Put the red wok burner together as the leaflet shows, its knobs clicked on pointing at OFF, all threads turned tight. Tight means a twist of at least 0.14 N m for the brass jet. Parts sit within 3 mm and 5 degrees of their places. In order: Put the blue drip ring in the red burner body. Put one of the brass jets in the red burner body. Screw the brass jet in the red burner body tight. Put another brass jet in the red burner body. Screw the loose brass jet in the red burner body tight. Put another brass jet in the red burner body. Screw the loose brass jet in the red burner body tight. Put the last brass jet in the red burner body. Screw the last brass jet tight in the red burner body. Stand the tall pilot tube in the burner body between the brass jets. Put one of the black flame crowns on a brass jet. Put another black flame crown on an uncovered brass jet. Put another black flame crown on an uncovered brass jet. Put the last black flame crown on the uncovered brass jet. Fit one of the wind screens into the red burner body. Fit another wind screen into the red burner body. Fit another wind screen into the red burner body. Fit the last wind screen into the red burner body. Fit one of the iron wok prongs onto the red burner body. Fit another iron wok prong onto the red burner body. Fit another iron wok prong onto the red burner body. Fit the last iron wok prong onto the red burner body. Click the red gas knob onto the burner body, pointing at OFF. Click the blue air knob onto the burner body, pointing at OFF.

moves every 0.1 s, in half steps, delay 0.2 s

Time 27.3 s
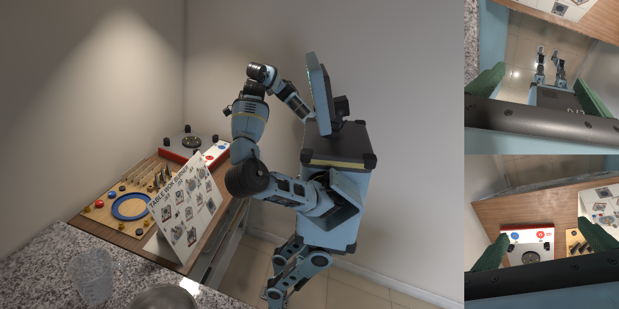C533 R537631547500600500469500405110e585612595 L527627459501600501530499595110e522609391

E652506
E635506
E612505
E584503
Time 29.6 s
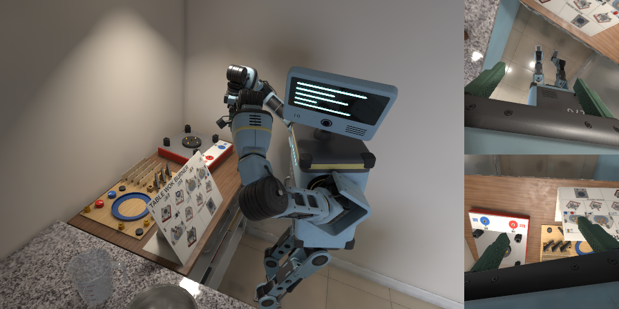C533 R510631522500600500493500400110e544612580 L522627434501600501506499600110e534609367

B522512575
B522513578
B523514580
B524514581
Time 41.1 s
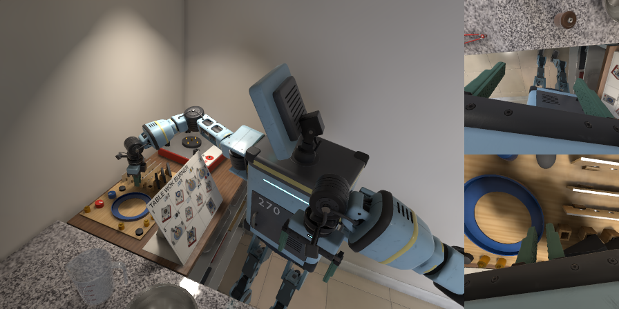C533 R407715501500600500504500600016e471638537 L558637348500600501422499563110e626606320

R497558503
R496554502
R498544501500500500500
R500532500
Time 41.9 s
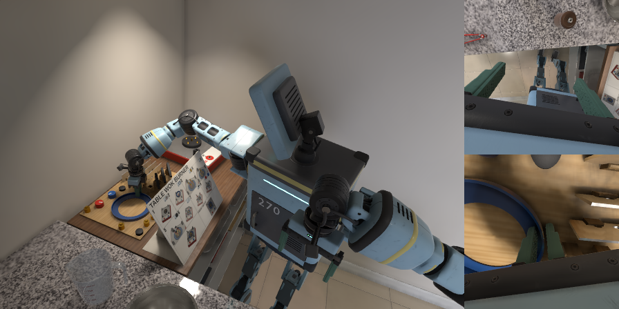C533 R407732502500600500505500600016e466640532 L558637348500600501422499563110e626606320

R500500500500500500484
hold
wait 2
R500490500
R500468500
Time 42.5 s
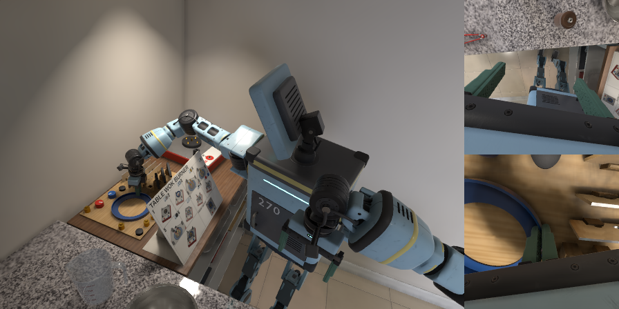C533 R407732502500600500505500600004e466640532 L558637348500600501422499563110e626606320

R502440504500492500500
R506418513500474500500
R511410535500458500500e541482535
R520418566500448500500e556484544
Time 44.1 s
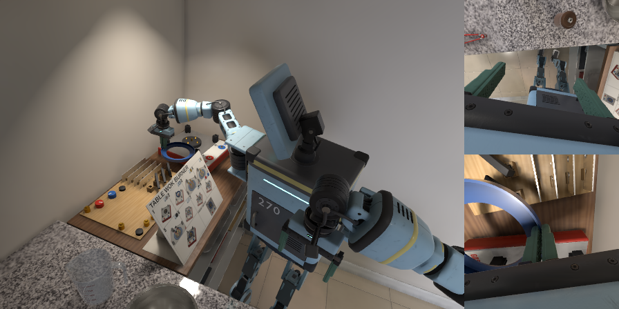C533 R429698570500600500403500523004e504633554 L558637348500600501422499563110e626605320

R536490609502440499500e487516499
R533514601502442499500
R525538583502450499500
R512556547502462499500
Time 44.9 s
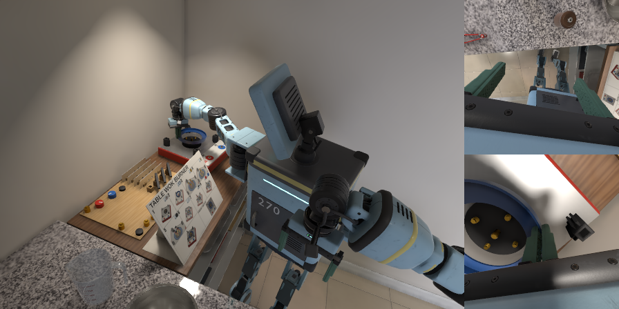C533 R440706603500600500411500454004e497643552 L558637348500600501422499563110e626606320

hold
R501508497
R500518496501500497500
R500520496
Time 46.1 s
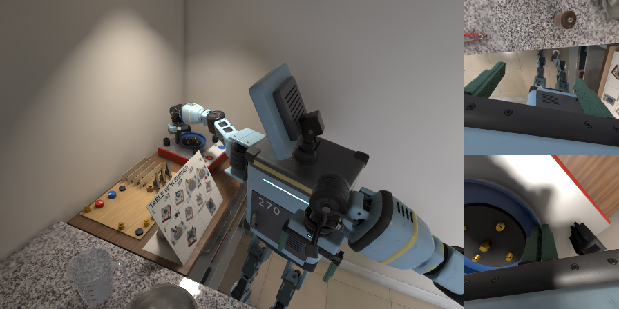C533 R440715603500600500411500455004e497648552 L558637348500600501422499563110e626606320

R500510500
hold
hold
hold
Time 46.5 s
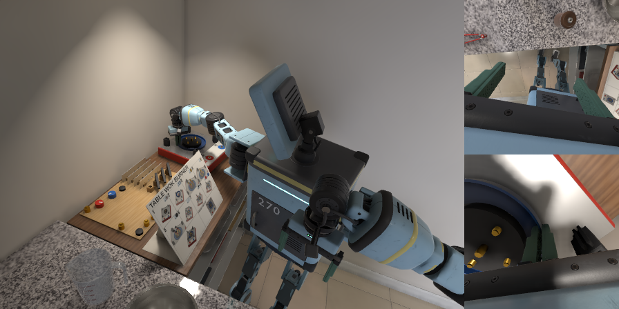C533 R440717603500600500411500454004e496649552 L558637348500600501422499563110e626606320

R503502501
R501504502
hold
hold
R500504500500500500512
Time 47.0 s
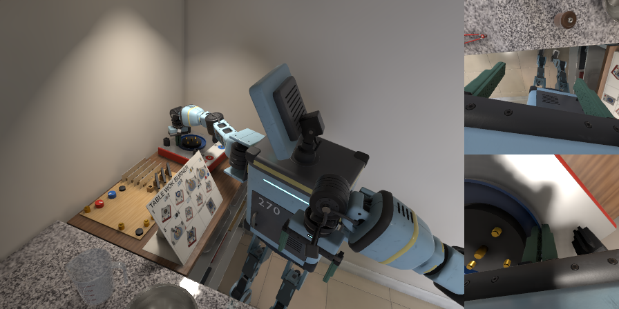C533 R440718603501600500411500455004e495649551 L558637348500600501422499563110e626606320

hold
hold
hold
R501498502
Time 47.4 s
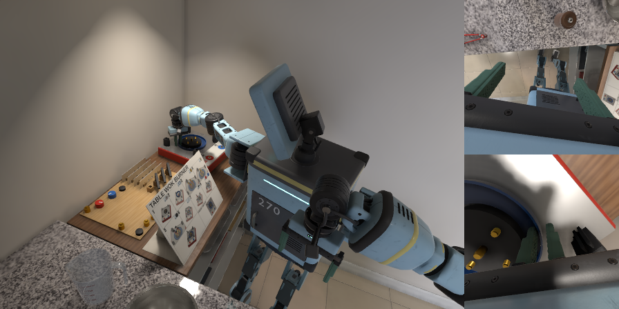C533 R440718602501600500411500455016e495649551 L558637348500600501422499563110e626606320

R501470502
R496440495501498502500
R481442467503490503500
R463460433505482502500e528470510
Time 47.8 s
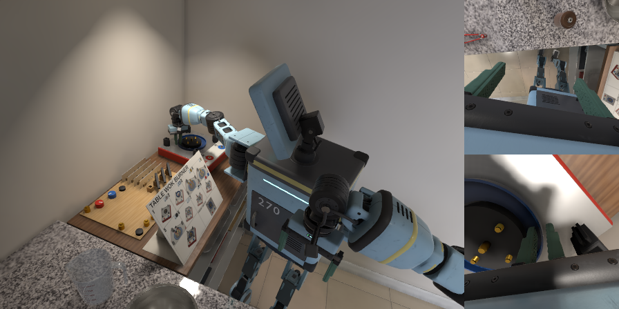C533 R440711603500600500411500454016e497645552 L558637348500600501422499563110e626606320

R445484408506478504500e518482505
R433502396507474506500e503488501
R433508394507472506500e489492496
R434508391507472506500e479496492
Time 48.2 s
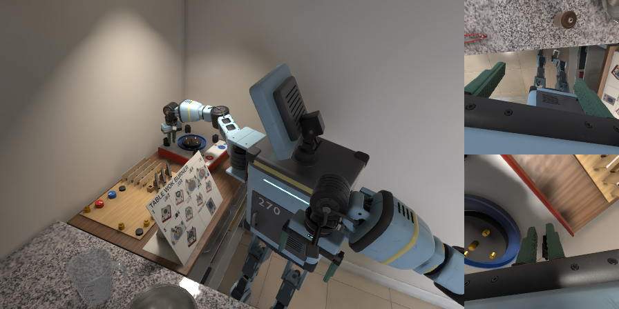C533 R429706584497600505420501440016e501640554 L558637348500600501422499563110e626606320

R435508389507472506500e471500488
R433508390506472508500
R431508390504472509500
R434508391505474507500e448504476
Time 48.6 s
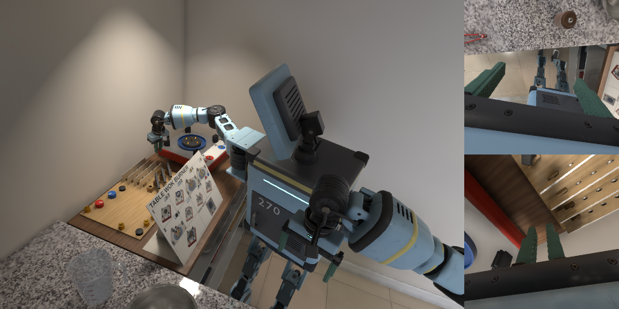C533 R414708560490599510434501425016e495639551 L558637348500600501422499563110e626605320

R433506390506474508500e447506473
R433506390504472509500e443508468
R435508389504472509500e441510464
R433508390504472509500e438510457
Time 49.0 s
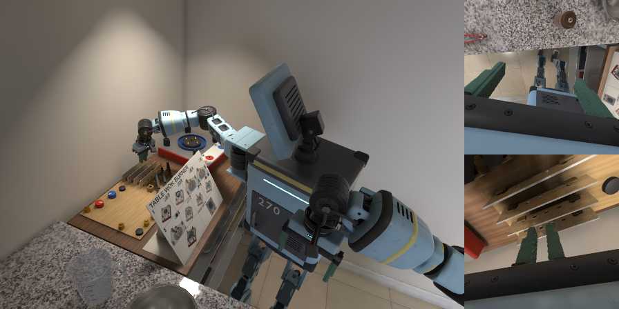C533 R399709536482598511451501413016e482640545 L558637348500600501422499563110e626606320

R433508390504472509500e438512453
R433508390504472509500
R432502388500472511500
R435508389502474510500
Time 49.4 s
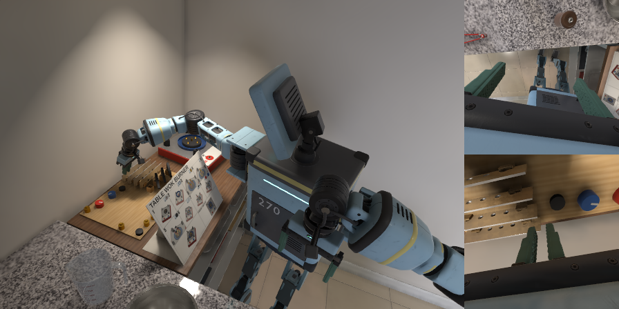C533 R384711512473596509471501404016e468643534 L558637348499600501422499563110e626605320

R435506389502474510500
R434506387500472511500
R436506391500472511500
R439508400500476511500
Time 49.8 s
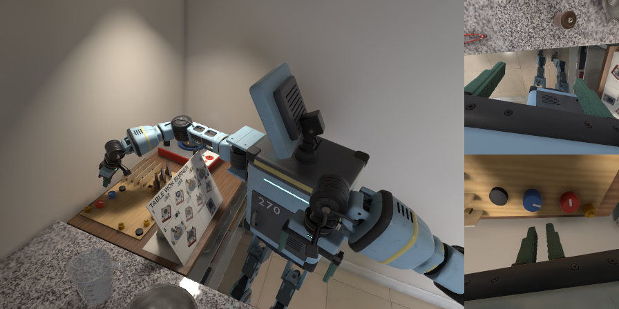C533 R369712487465594503491500400016e455645519 L558637348500600501422499563110e626605320

R452520418499480509500
R467532443500486504500
R484524472
R495508493501498502500
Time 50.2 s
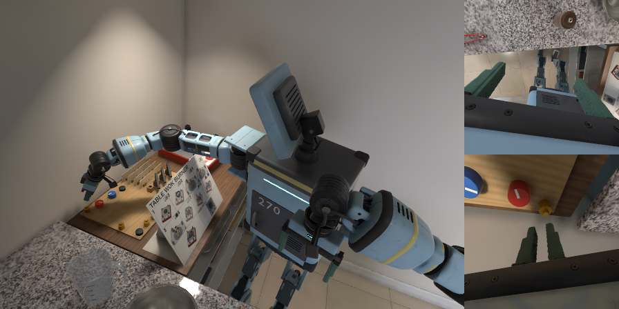C533 R358717469460592498507500400016e448649502 L558637348500600501422499563110e626605320

hold
hold
hold
hold
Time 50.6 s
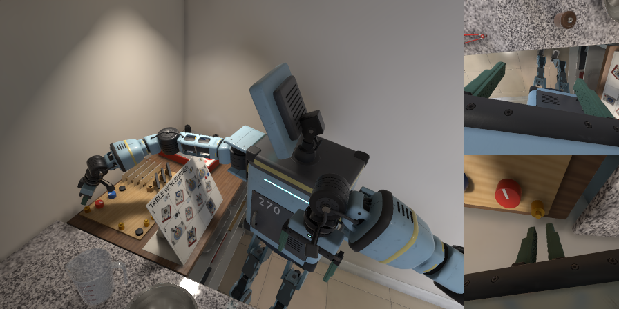C533 R358718468459591498508501400016e447650501 L558637348500600501422499563110e626605320

R500500500e498492501
Re497486499
hold
R498494501498500501500e499486498
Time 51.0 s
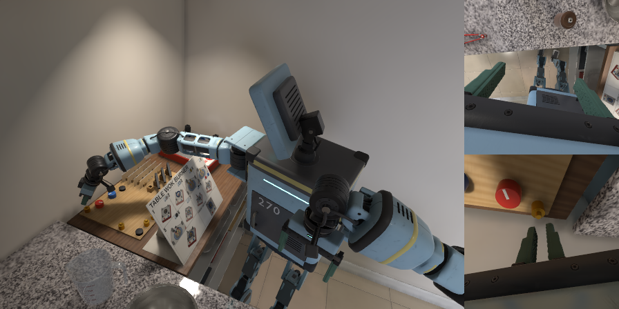C533 R358718468460591498508501400016e447649501 L558638348500600502422499563110e626606320

Re498484494
hold
Re498488494
hold
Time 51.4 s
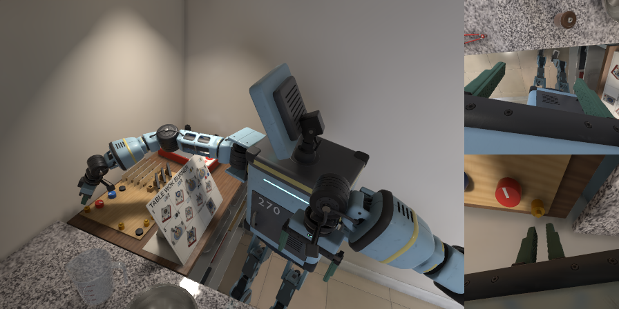C533 R358718468459591497508500400016e447646501 L558637348500600501422499563110e626605320

R499496498
hold
hold
hold
R500500500500500500522
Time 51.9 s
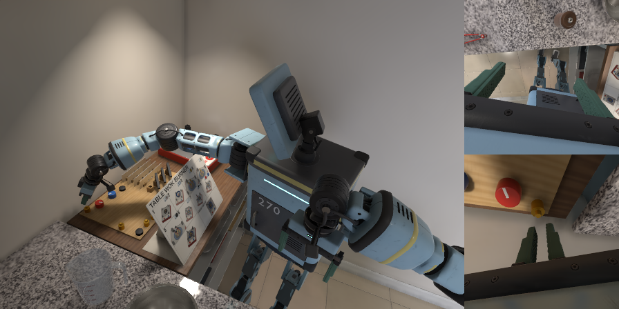C533 R358718468460591497508500400016e447645500 L558637348500600501422499563110e626605320

hold
hold
hold
R498508501
R497528503
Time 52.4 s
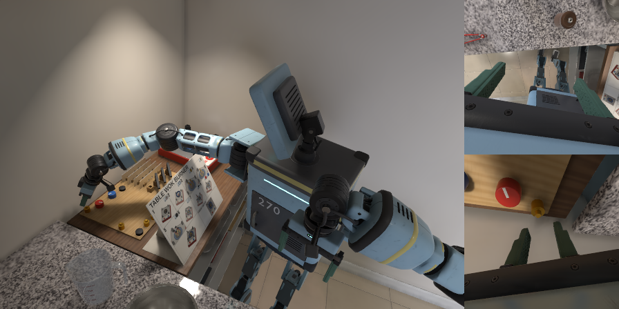C533 R358718468459591497508500400038e447645500 L558637348500600501422499563110e626605320

R497544503
R497548503
R498546501
R500538500e494510481
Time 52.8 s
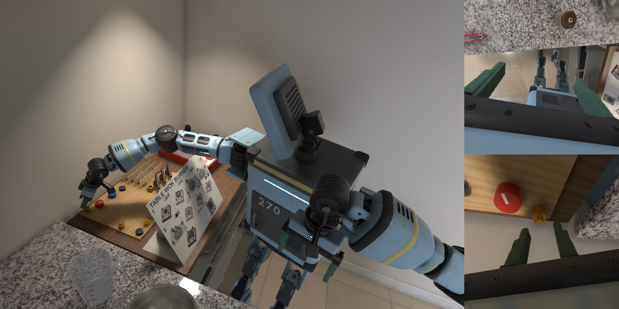C533 R357724469460591497508500400038e446648497 L558637348500600501422499563110e626605320

R500526500
R499512498
R500504500
hold
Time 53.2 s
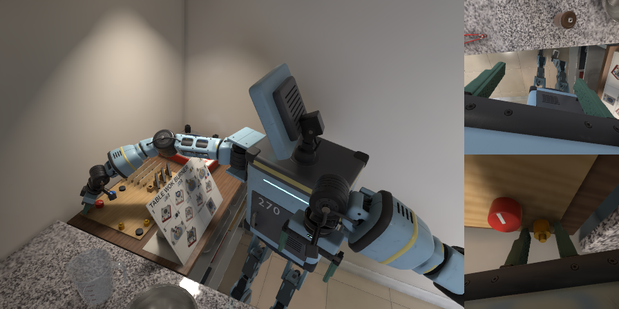C533 R357732469460591497508500400038e445650494 L558637348500600501422499563110e626606320

hold
R501500502500500500479
hold
hold
hold
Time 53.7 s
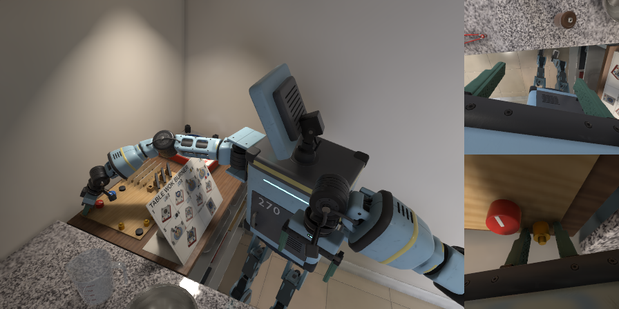C533 R357732469459591497508500400025e445650494 L558637348500600501422499563110e626606320

R500490500
R500470500500500500492
R505448507
R520432526
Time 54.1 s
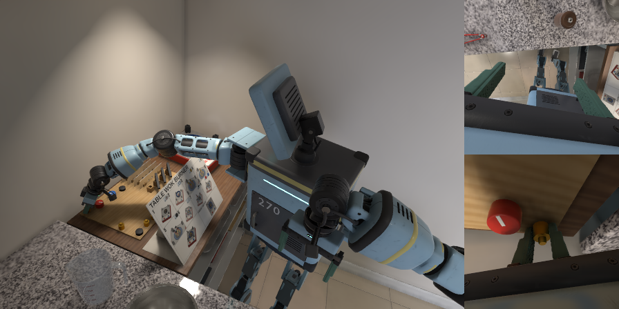C533 R357730469459591497508500400024e445648496 L558637348500600501422499563110e626606320

R537432551
R557452578
R569472594500508500500
R573480604500530500500
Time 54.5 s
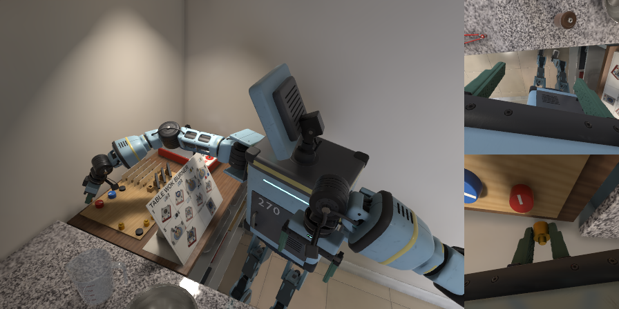C533 R363717477459591497508500400024e453644515 L558637348500600501422499563110e626606320

R574482605500548500500
R574484607501558497500e570524572
R574486607501564497500e564524557
R573486608500566500500e563520551
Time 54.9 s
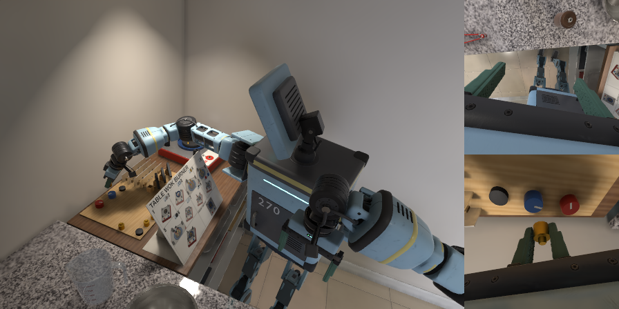C533 R379712499459591507482500402024e469649534 L558637348500600501422499563110e626606320

R573486610500564500500e566514548
R576486611499564498500e560510539
R575490609501564497500e558508534
R574488607500566500500e556512528
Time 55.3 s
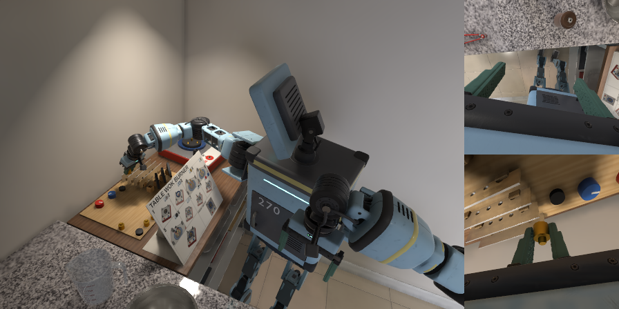C533 R396709523468591525439500421024e483653545 L558637348500600501422499563110e626606320

R575488609500566500500e555506526
R575490609502564499500e551504522
R574486607500564500500e549506518
R576490605499562498500e546506515
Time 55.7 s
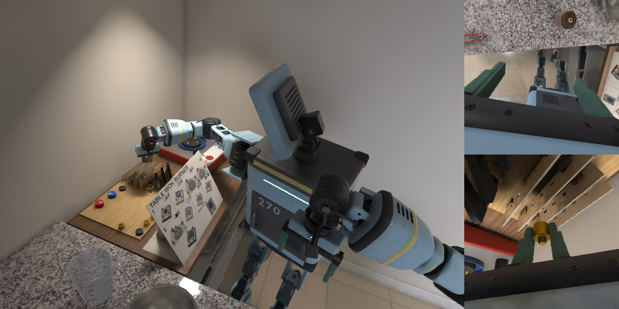C533 R413706547484591537408500460024e496655551 L558637348500600501422499563110e626605320

R576490605499562498500e542504512
R577488602502564499500e536484513
R577490602502564499500e531470511
R574488601500562500500e522460510
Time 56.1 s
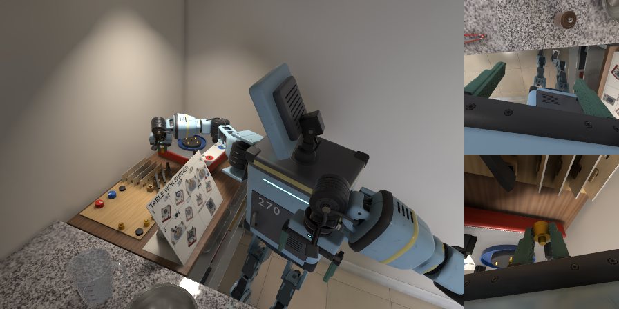C533 R430704570503592540400500507024e505655554 L558637348500600501422499563110e626606320

R574488601500562500500
R572488597500560500500
R563496586502552499500e500498500
R550512566502540499500e495510498
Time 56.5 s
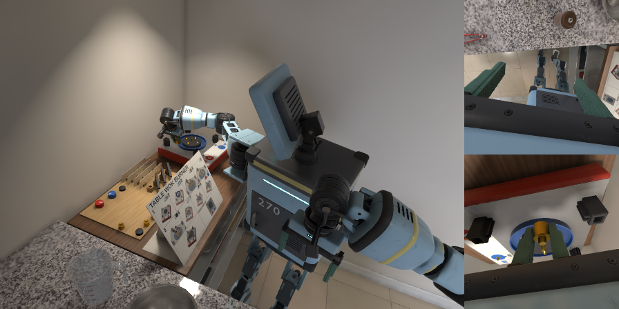C533 R446701592522592534415501553024e509648556 L558637348500600501422499563110e626606320

R532522543502526499500
R512516519502512499500
R502504504
hold
